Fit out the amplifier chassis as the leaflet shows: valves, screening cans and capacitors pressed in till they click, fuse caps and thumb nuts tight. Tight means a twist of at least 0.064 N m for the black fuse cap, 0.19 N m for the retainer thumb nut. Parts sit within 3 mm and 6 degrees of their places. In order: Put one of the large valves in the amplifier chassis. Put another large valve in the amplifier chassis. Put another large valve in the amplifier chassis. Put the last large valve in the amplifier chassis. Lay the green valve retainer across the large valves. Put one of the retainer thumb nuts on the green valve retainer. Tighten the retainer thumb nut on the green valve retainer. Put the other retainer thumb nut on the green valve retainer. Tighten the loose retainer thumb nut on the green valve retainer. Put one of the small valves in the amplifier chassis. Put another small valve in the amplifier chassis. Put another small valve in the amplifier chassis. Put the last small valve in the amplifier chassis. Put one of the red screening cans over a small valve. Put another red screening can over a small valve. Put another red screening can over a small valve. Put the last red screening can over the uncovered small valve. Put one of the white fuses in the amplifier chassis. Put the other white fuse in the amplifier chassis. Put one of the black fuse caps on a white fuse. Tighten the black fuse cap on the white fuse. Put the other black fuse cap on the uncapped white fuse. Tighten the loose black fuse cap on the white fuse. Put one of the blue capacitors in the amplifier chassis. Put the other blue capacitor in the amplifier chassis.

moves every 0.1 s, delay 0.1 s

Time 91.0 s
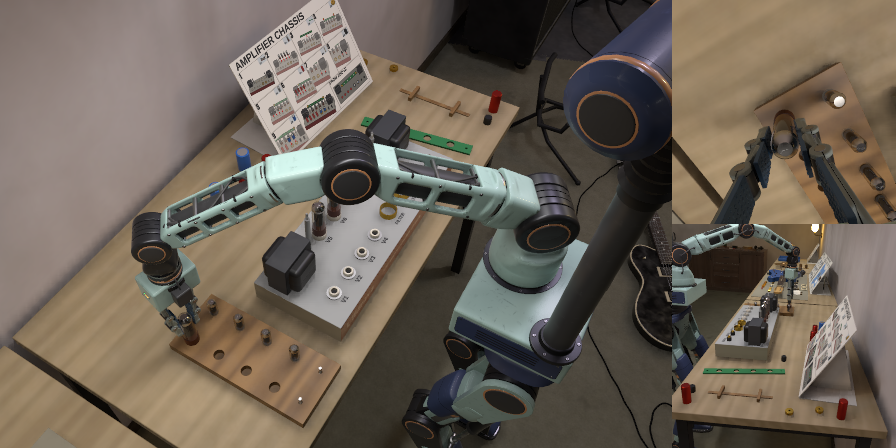C551 R424778411500600500570500571028e506676423

hold
R500498500
R501489501
R502477502
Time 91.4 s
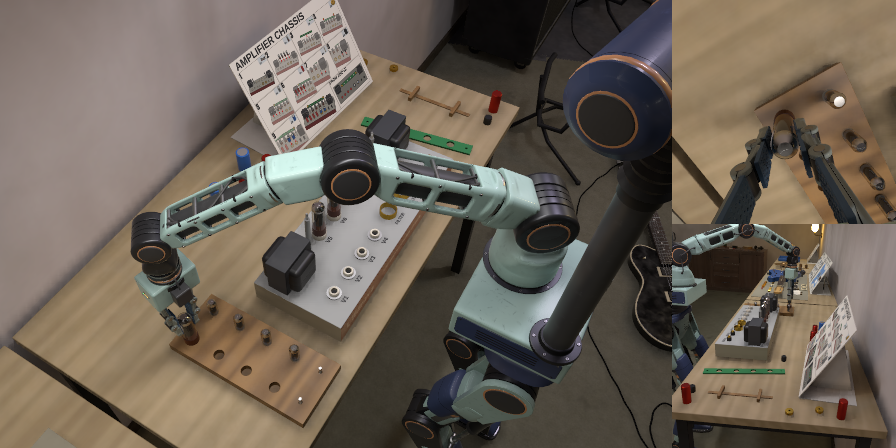C551 R424777411500600501570500571027e506676423

R507466507499501500500
R513460514499503499500
R519459522500504499500
R524462527500505499500
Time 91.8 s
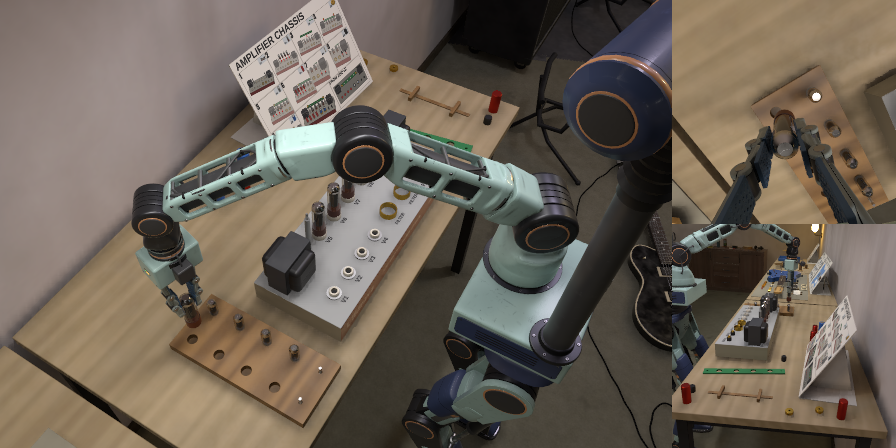C551 R428762416499600500572501569027e510666425

R527466530500506499500
R529469532500506499500
R529471533500506499500
R529472533500506499500
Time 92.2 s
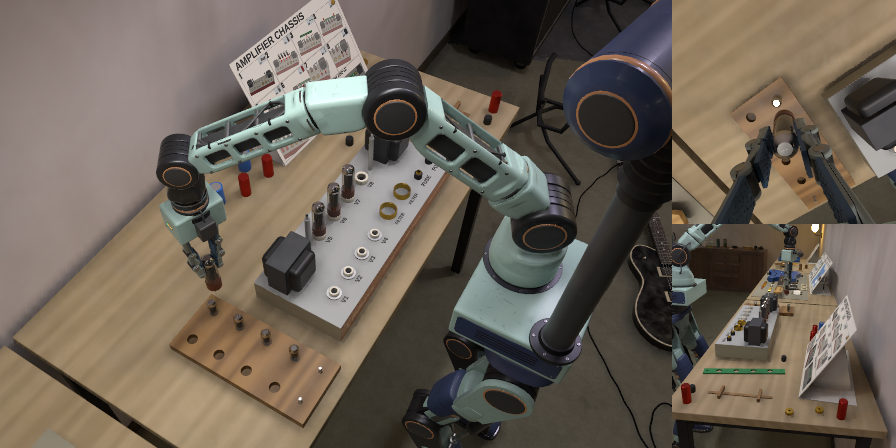C551 R439747429499600500578501563027e522649431

R530474533500506499500
R531478534500506499500
R532483536500507499500
R534488538500507499500
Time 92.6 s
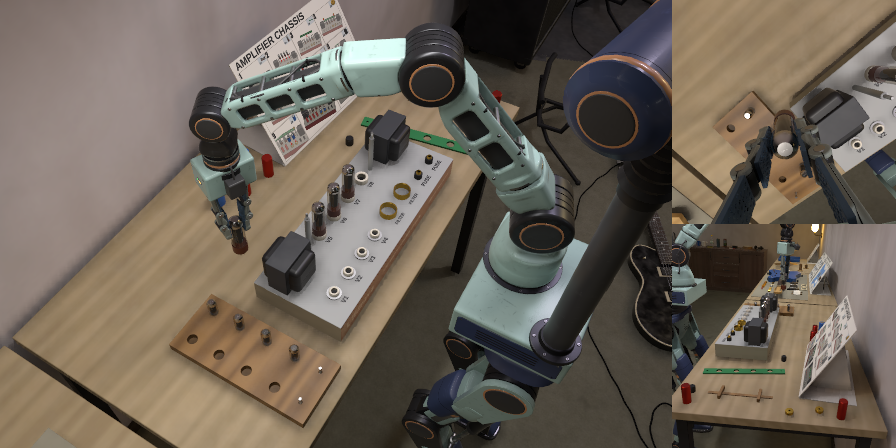C551 R453736444499600500583501555027e535637436

R534491538500507499500
R534492539500507499500
R534493538500507499500
R534493538500507500500
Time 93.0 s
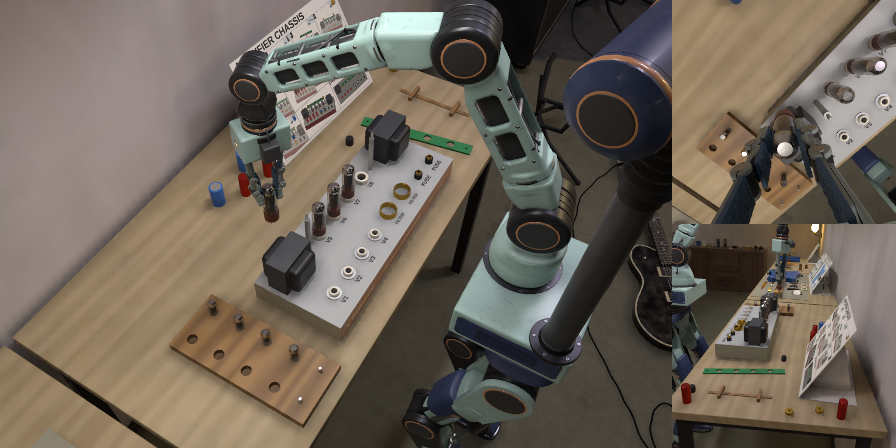C551 R468732461500600499589501546027e547630440

R534494538501507500500
R534496538501508499500
R533498538500507499500
R533499539500507499500
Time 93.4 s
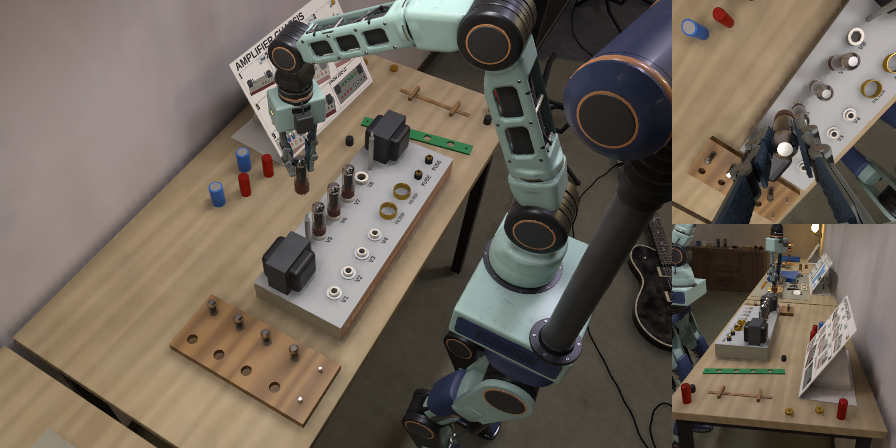C551 R483730478499600500594501535027e557626442

R534500539500507500500
R535500539500507500500
R534500539500507499500
R534501538500507499500
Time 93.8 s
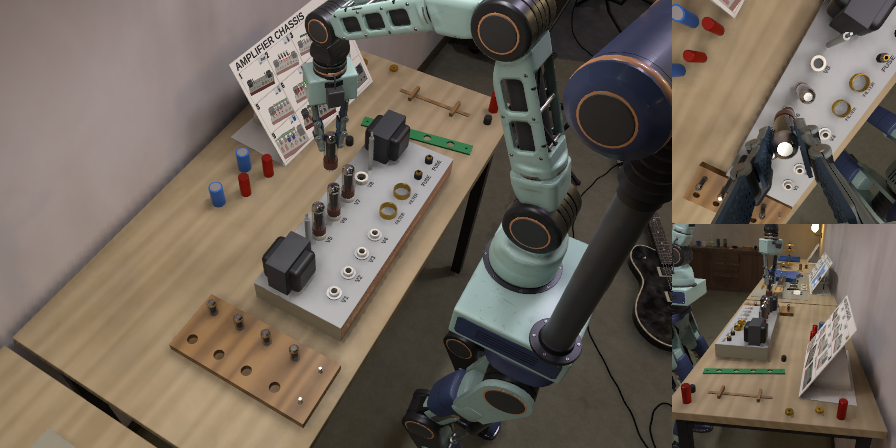C551 R499730496499600499597501525027e562624445

R533507537501507500500
R530516534501507500500
R522530525500505499500
R512542516500503499500e491509520
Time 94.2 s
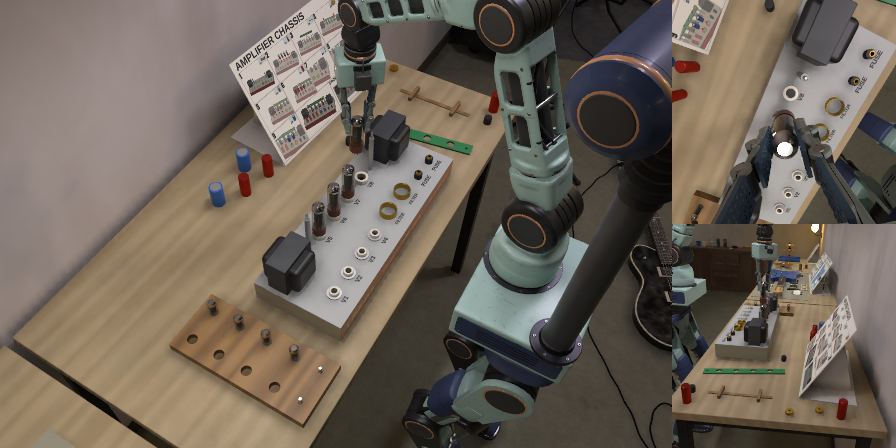C551 R513735511500600499599501515027e564625450

R506543508
R503536503
R500527500501500501500
R499517500
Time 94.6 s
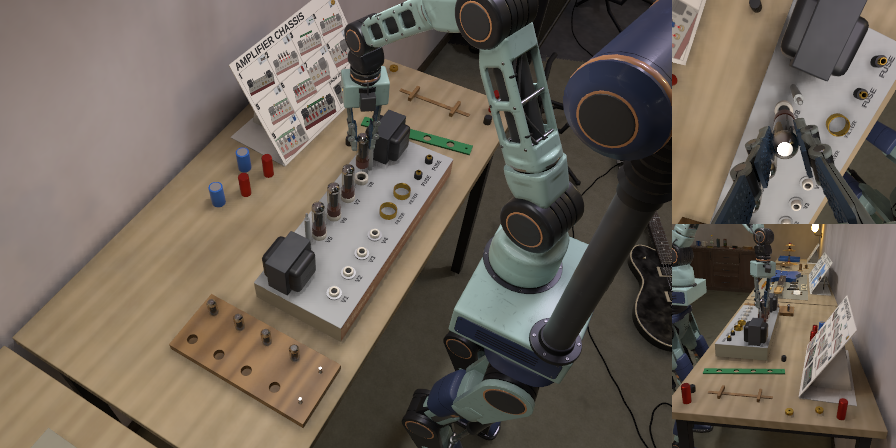C551 R515753515500600499599500513027e559629458

R500508499
hold
R500500500
hold
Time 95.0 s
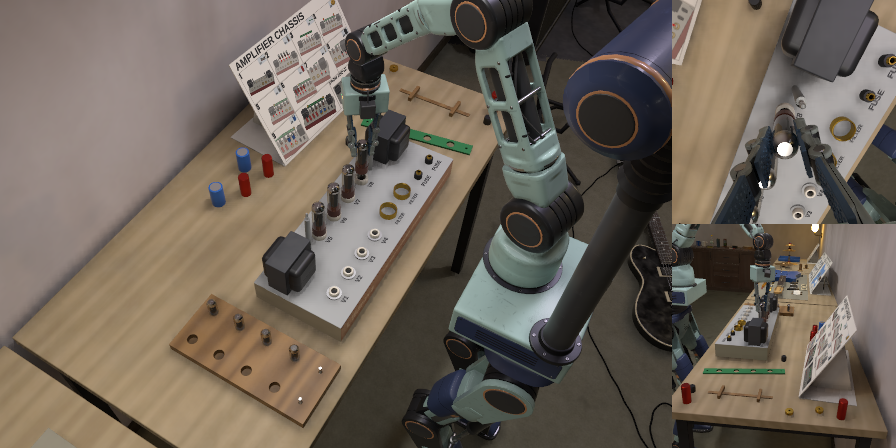C551 R515756514500600500599500513027e558631460

hold
R500504500
R501508500
R501509501
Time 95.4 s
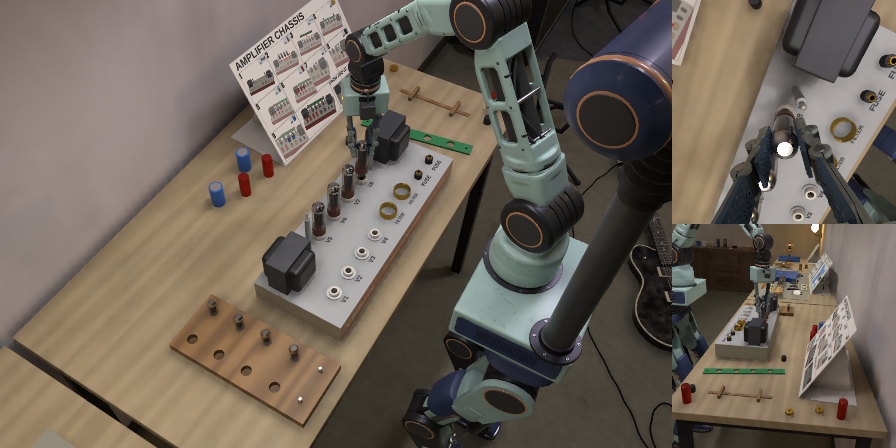C551 R515757514500600500599500513027e558631460

R500508501
R500508500
R500508500
R500507500
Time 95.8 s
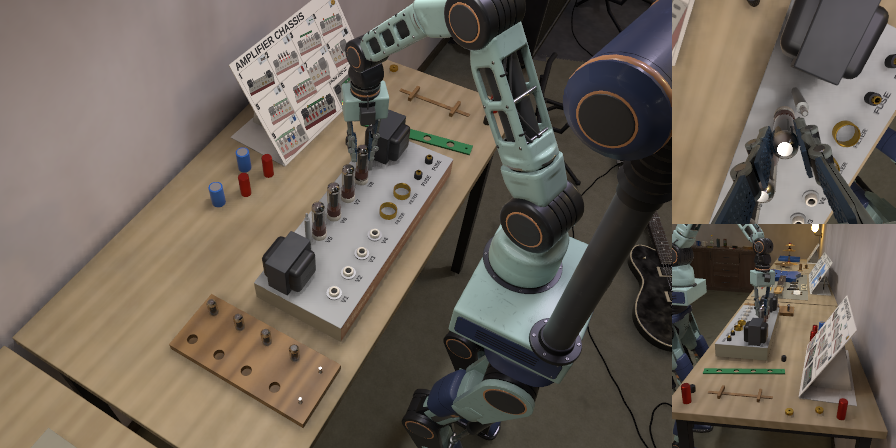C551 R515761515500600500599500513027e556632462

R500507500
hold
hold
R500501501
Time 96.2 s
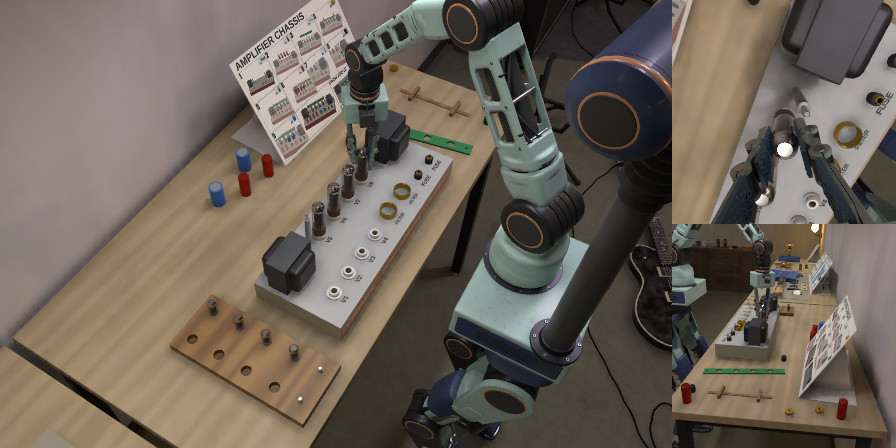C551 R515762514500600500599500513027e555633463

R500498501
hold
hold
R500498501500500500520
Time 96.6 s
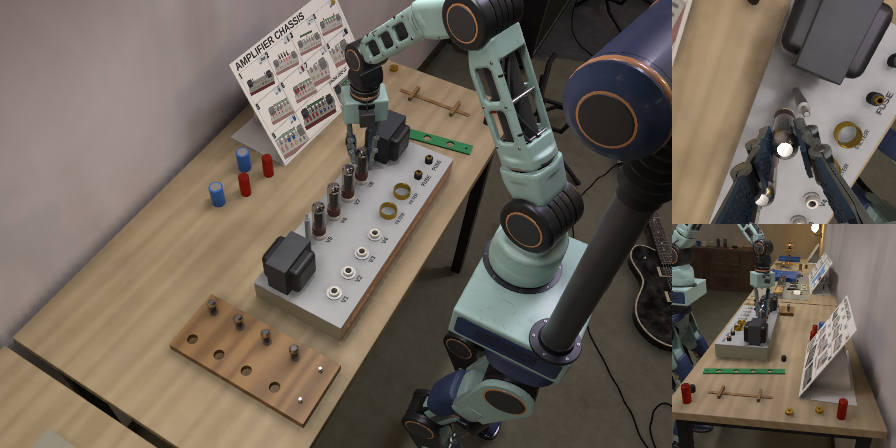C551 R515762514500600500599500513027e556633462

hold
hold
hold
hold
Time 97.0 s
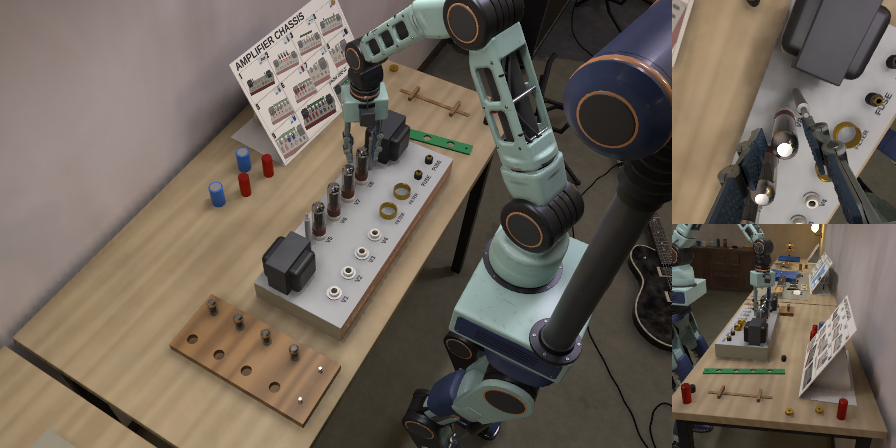C551 R515762515500600500599500513048e556633462

hold
R500494500
R500484500
R501471501
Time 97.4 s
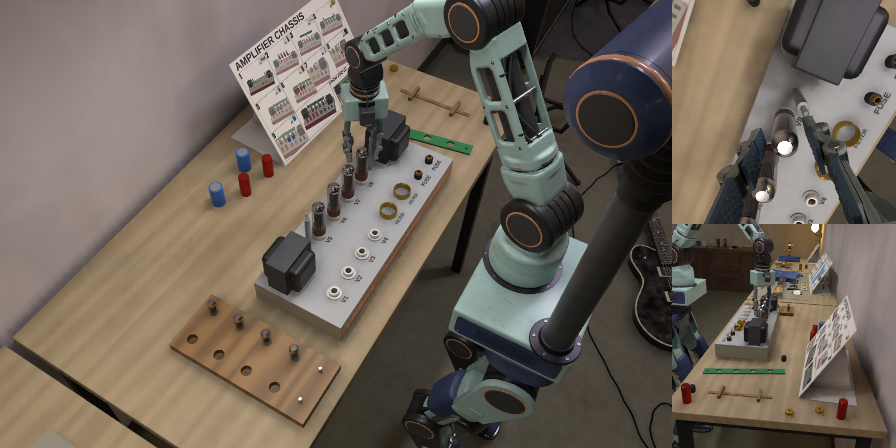C551 R515760515500600500599500513048e556632462

R503460503500498500500
R508463510500494500500
R516477521500488500500
R521490530499484500500
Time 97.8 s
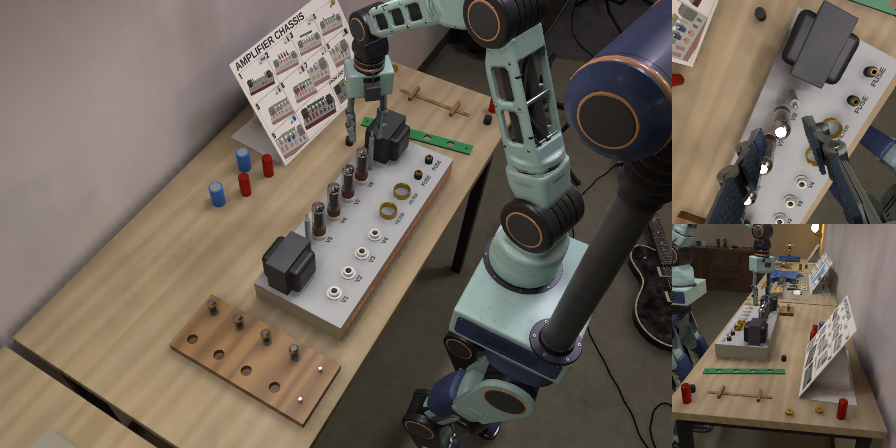C551 R518745518500600500598500520048e562628457

R522497532500483500500
R522501532500482500500
R522502530500483499500
R522504531501483499500
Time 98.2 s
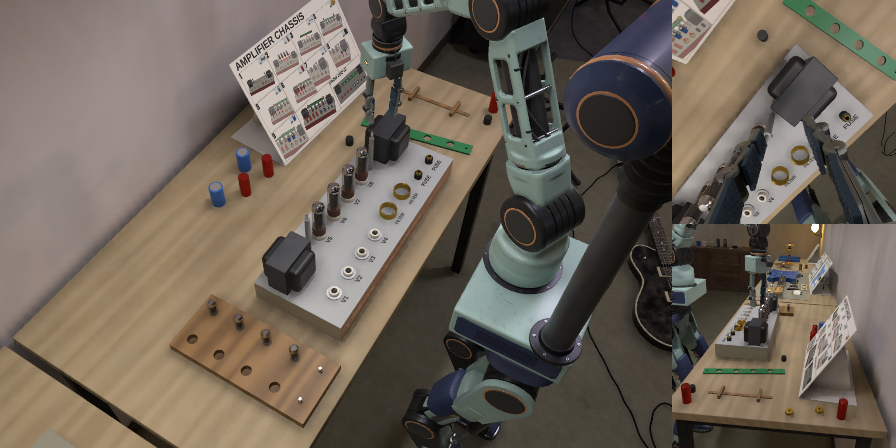C551 R528743532500600499589501545048e565630463

R521506531501483500500
R522508532500483500500
R522509532500483500500
R521510531501483500500
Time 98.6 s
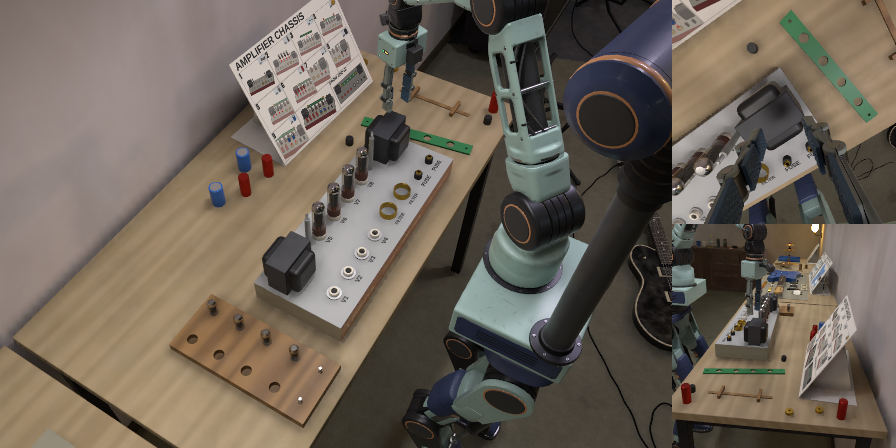C551 R537746546500600499575500567048e567634473

R522511531501482500500
R521518530501483500500
R519529528501485500500
R515538522501488500500
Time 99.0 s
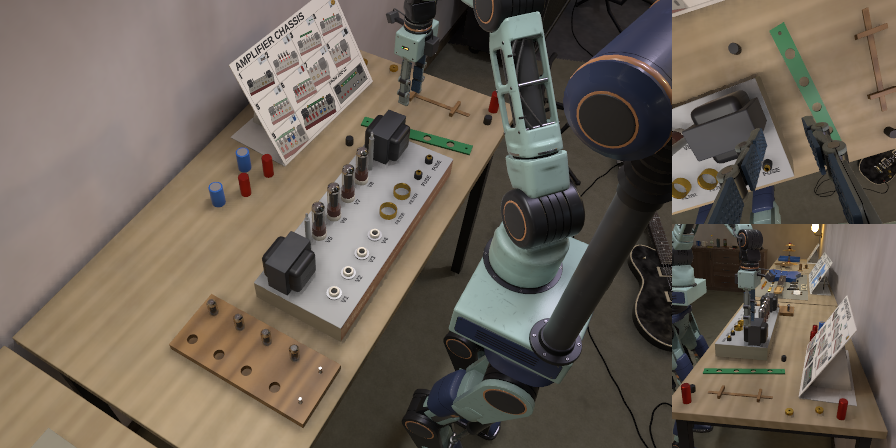C551 R547753559500600499555500584048e570641483

R511544516501491500500
R509547513501493500500
R508549512501494500500
R507545511501495500500
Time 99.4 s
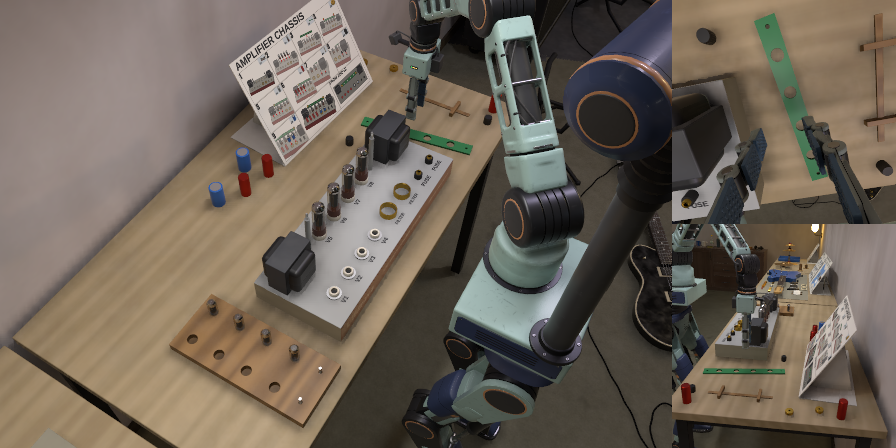C551 R552773566500600499543500591048e571652495

R505539508501496500500
R504530506501497500500
R503521504
R502512502501499500500
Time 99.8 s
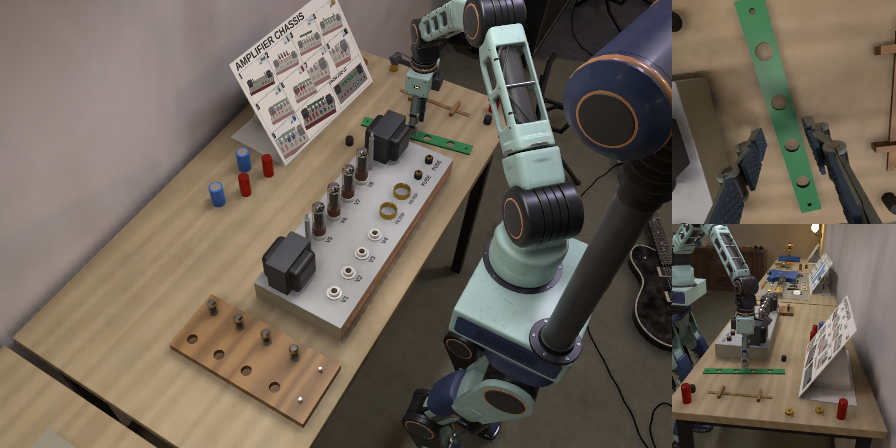C551 R554789570500600500537500593048e572663503

R501505500
hold
hold
R500507500500500500503
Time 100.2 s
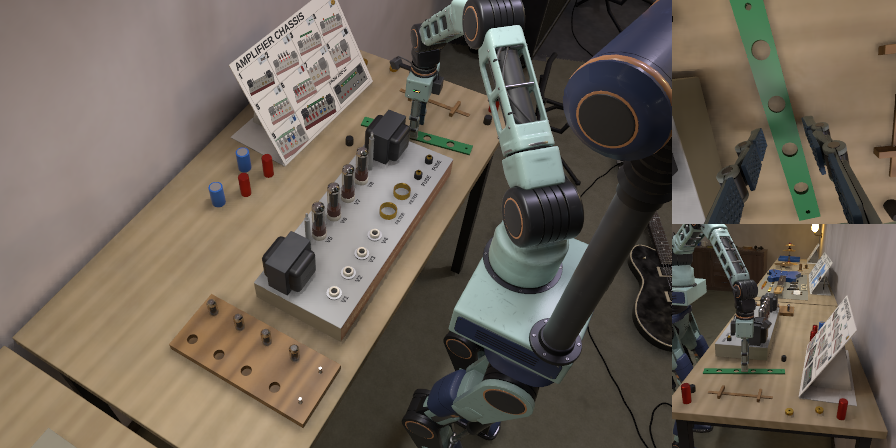C551 R554791570500600500537500593048e572665504

R500514500500501500500
R500513500
R500508500
R500503500
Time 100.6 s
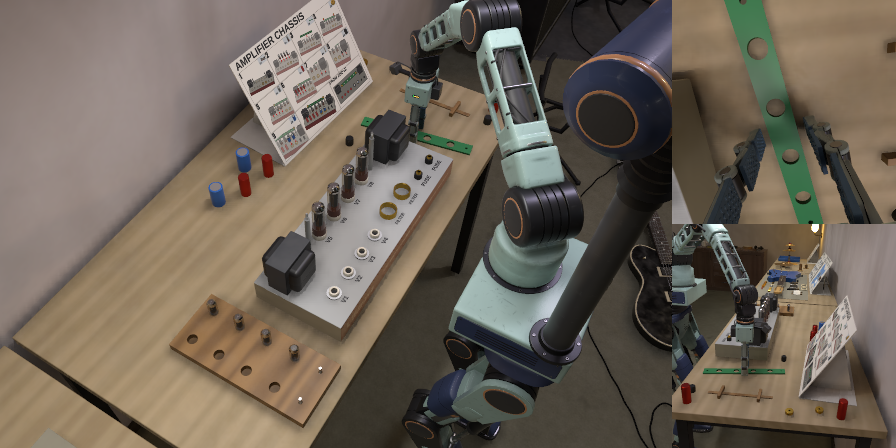C551 R554796570500600500537500593051e571667505

hold
hold
R500500500500500500471
hold
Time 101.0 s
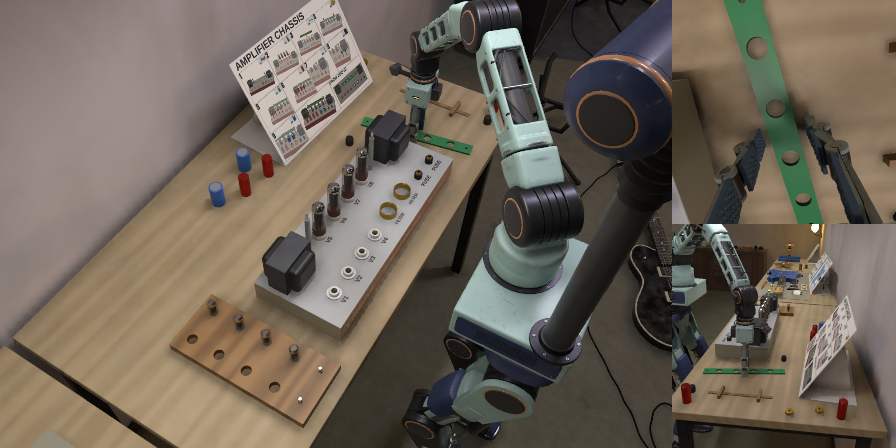C551 R554796570500600500537500593051e571668505

hold
hold
hold
hold
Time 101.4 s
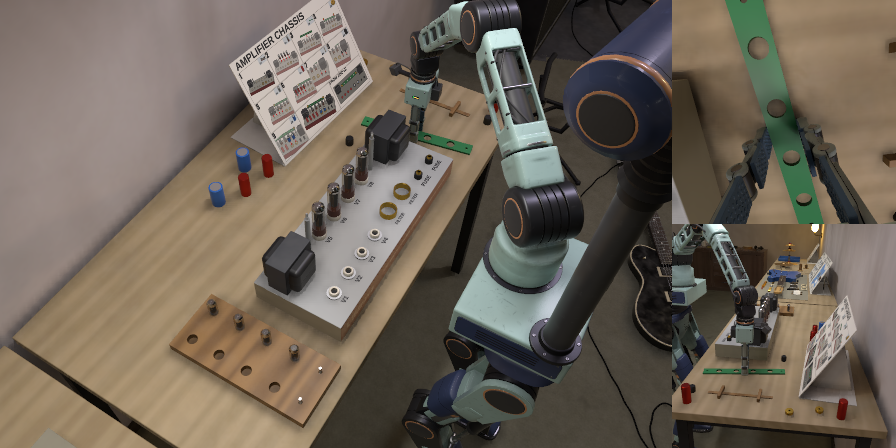C551 R554797570500600500537500593033e571668505

R500494499
R499483498500499500500
R497469496500498500500
R495457492499496500500
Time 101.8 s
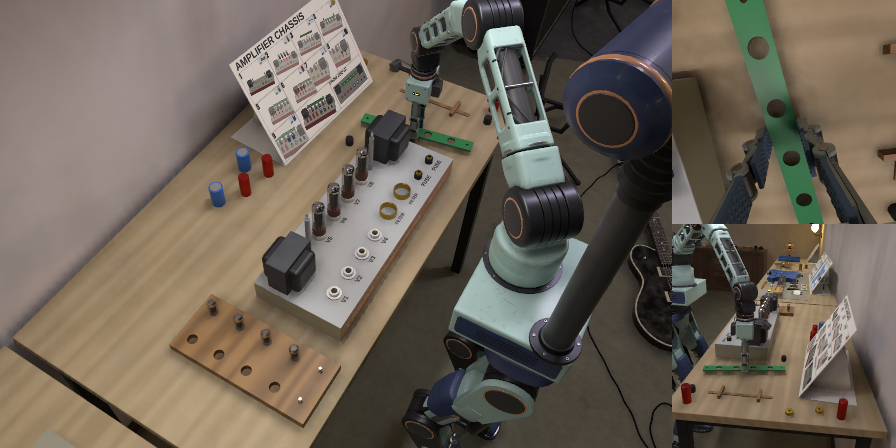C551 R554791569500600500536499593033e571665504

R493451489499494500500
R492449487500493500500
R491448486500493500500
R491448486499493500500
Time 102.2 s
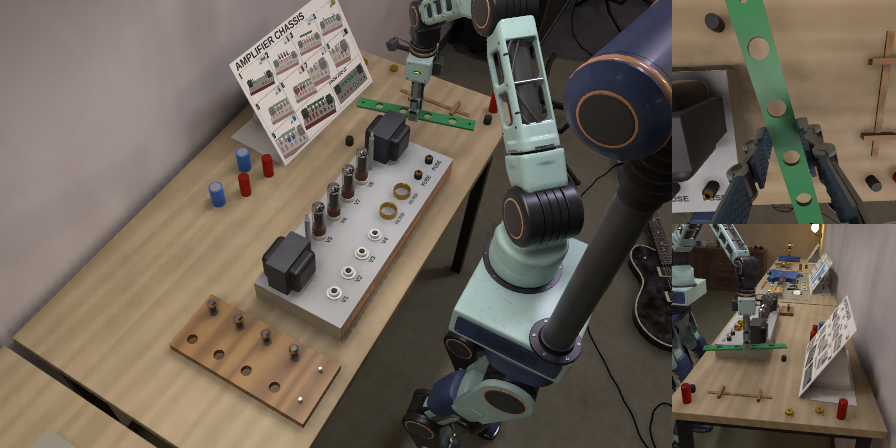C551 R551770565500600501528499596033e573652495

R489453482499491500500
R484459475499488500500
R480468470499485500500
R478479468499482500500
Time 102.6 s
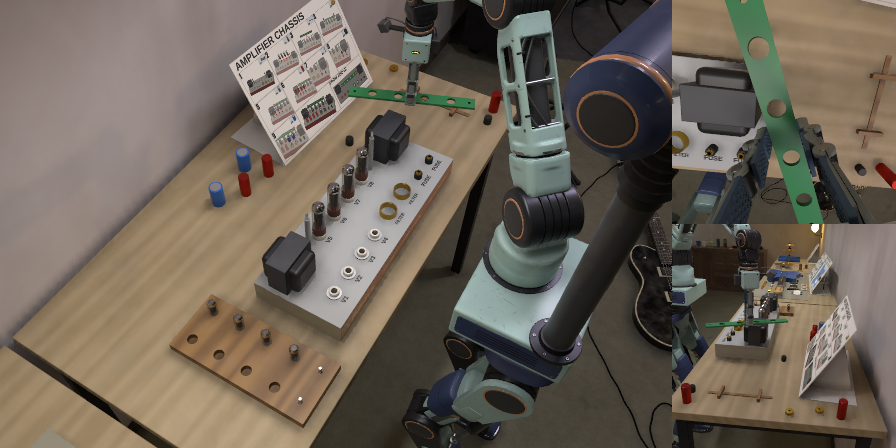C551 R545750555500600501512499599033e574640483

R477487466499482500500
R476489465500482500500
R477491465500482500500
R477494466499482500500
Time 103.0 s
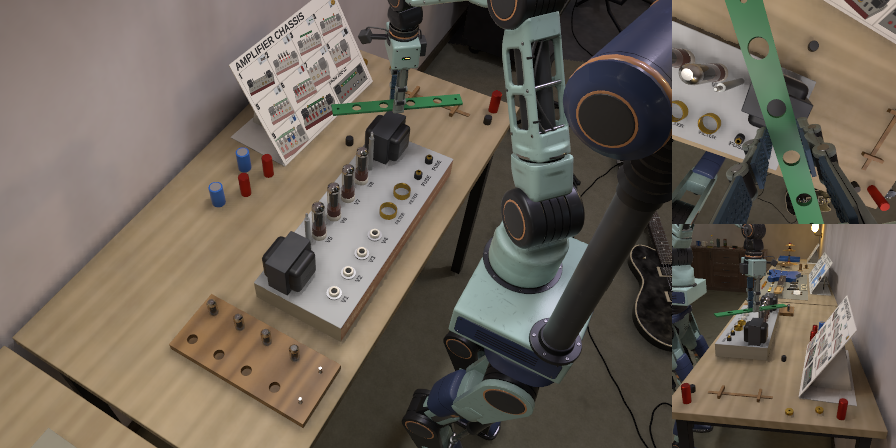C551 R534744540500600501484499599033e574632473

R477496466499481500500
R477498465500481500500
R477499465500482500500
R477499466499482500500
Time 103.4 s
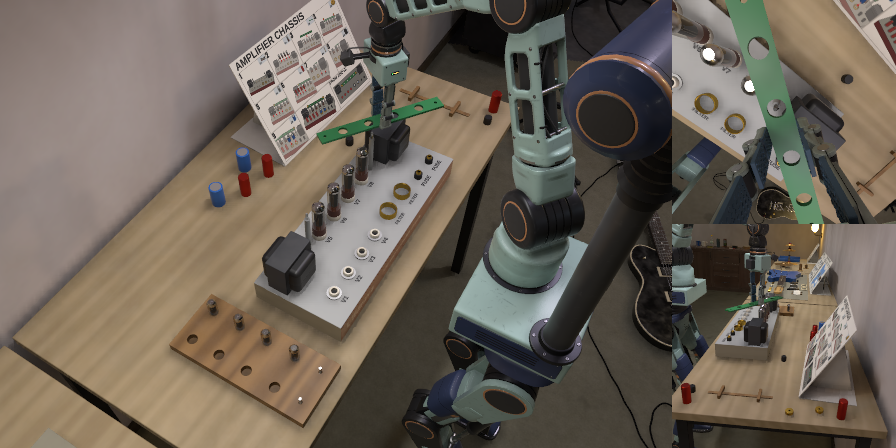C551 R524742525500600501456499590033e573628465

R477500467499482500500
R477500465500482500500
R477500465500482500500
R477499466500482500500
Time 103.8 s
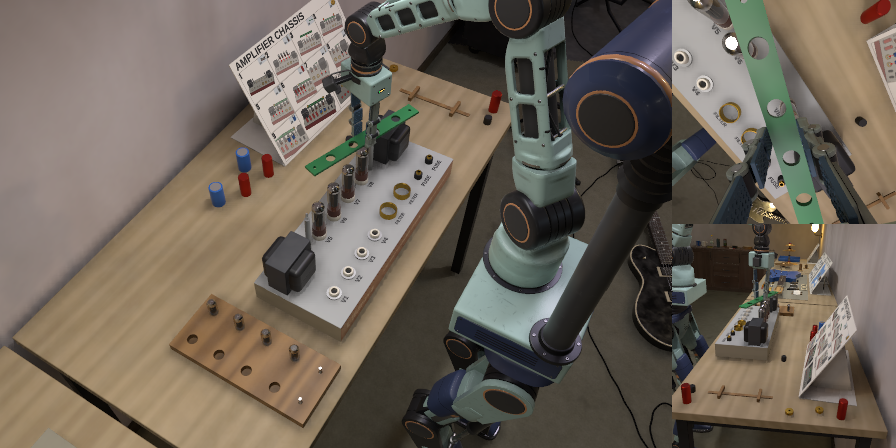C551 R514742509500600501433499574033e571626460

R479500469499483500500
R481502472499485500500e497500499
R486504479500489500500
R490505485500492500500
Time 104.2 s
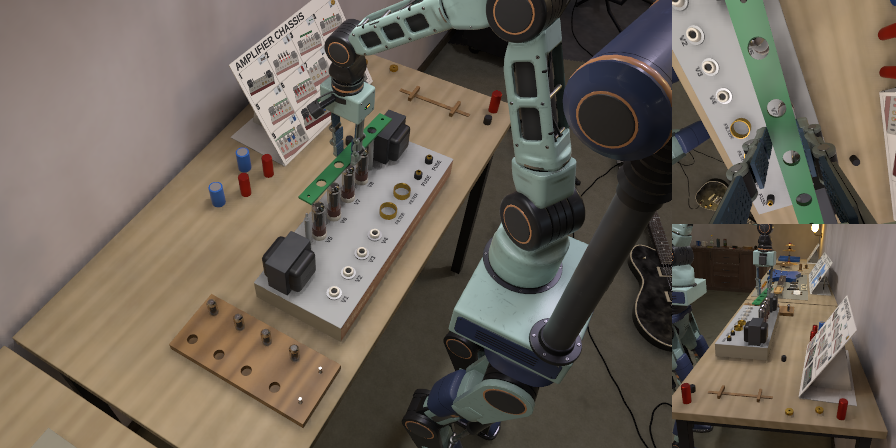C551 R506742497500600501418499557033e570626457

R494503491500495500500
hold
R500500499
R500500500
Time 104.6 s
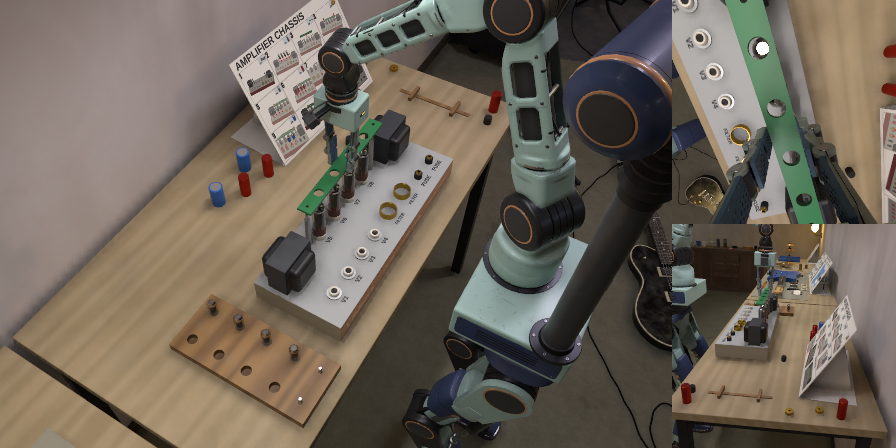C551 R503744493500600501414499551033e568626457

hold
R499503500499500501500
R499508498
R499509498500500501500
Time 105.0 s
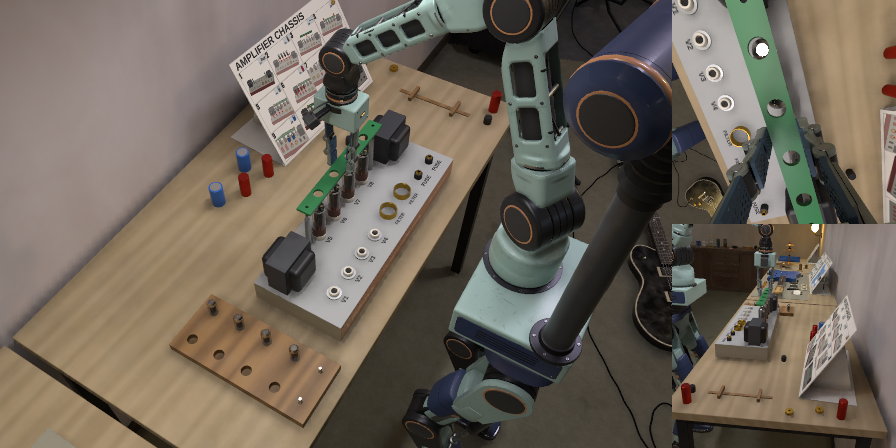C551 R502745493499600500414499551033e568626457

hold
hold
hold
R500503500
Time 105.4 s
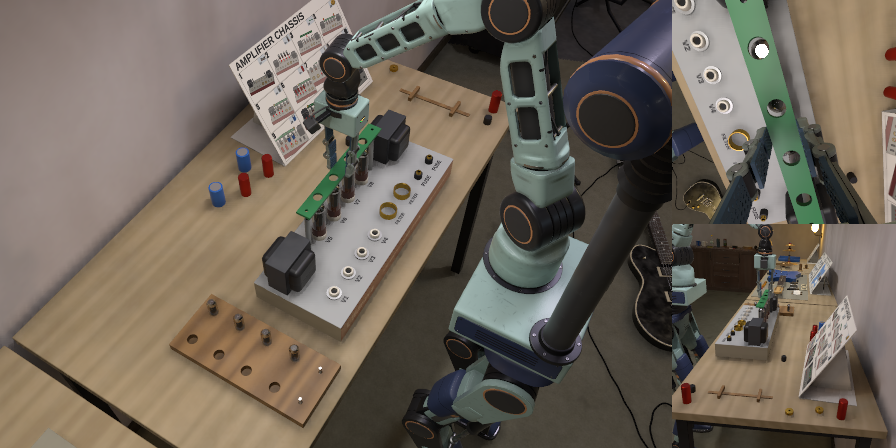C551 R502747492499600501414498551033e568626458

R499505500500500499500
R499505500
R500505500
R500507500
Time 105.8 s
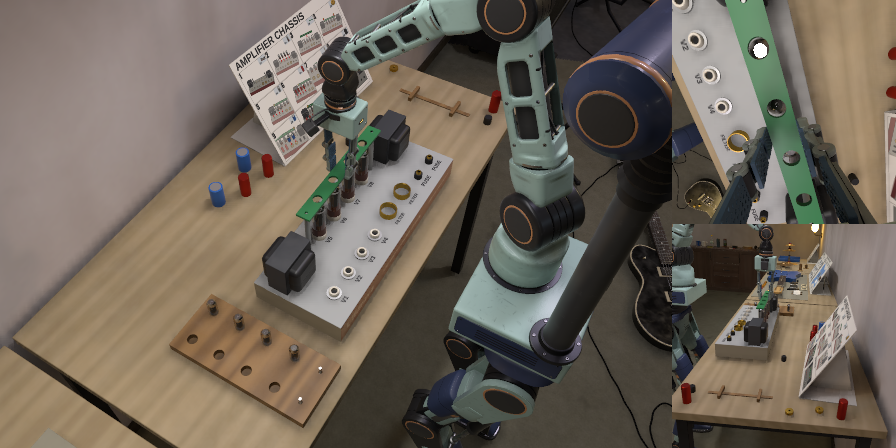C551 R502749492500600500414499551033e567627459

R500509500
R500508500
R500505500
R500502500
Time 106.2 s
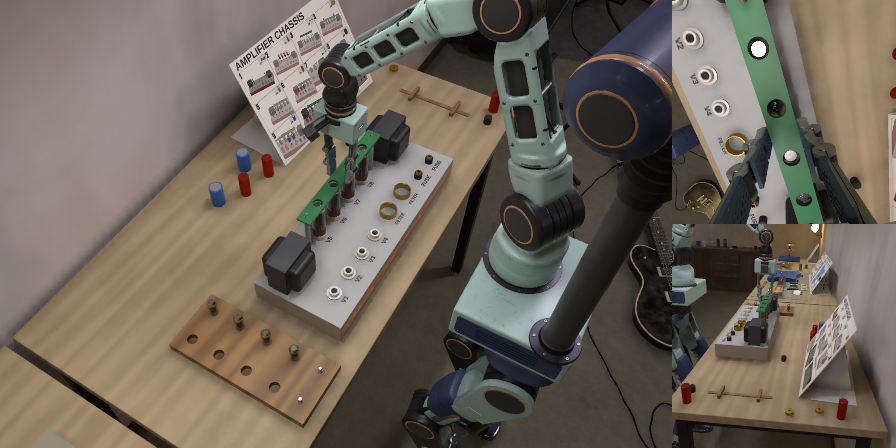C551 R502752492499600500414499551033e565628460

hold
R500502500
hold
R500502500500501500514
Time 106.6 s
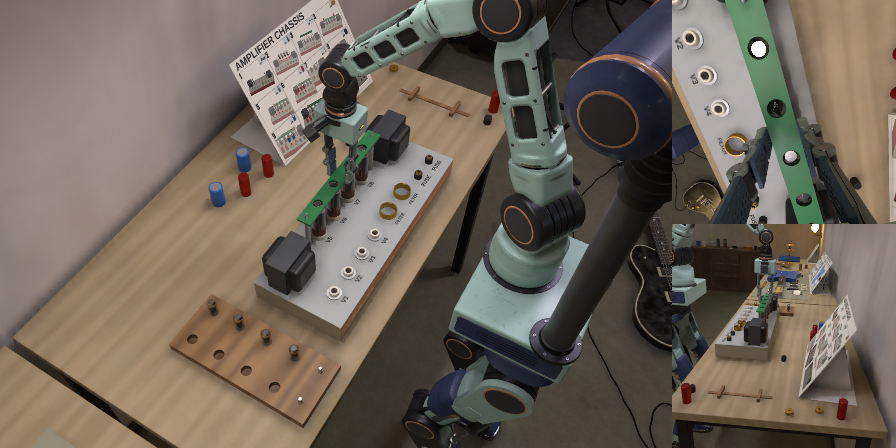C551 R502752492499600501414499551033e565628461

R500502500500501500512
hold
hold
R500498500
